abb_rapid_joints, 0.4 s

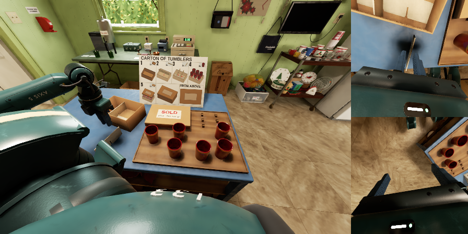R joints 121 48 -79 105 -58 115 -114, 359 -210 357, 0 0 -100, 0 100 0, 110. L joints 100 118 -94 125 -91 96 19, 222 497 112, 1 0 -100, 21 -98 0, 20. Torso joints 335. Base. Head 35 42. Camera 97 47 470, 61 42 -67, 57 -82 0
T_ROB_R: MoveAbsJ [121.0,48.2,-79.3,105.4,-58.4,115.3,-113.6], vmax, fine, tool0;
T_ROB_R: g_MoveTo 110.0;
T_ROB_L: MoveAbsJ [100.5,118.5,-94.5,125.0,-91.5,96.3,18.7], vmax, fine, tool0;
T_ROB_L: g_MoveTo 19.8;
Set_torso [335.5];
Set_base [0.0,0.0,0.0];
Set_head [34.8,42.4];

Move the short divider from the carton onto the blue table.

T_ROB_R: MoveAbsJ [121.0,48.2,-79.3,105.4,-58.5,115.2,-113.6], vmax, fine, tool0;
T_ROB_L: MoveAbsJ [98.6,105.0,-93.0,103.0,-91.0,95.2,9.6], vmax, fine, tool0;
Set_base [-0.1,0.0,0.0];
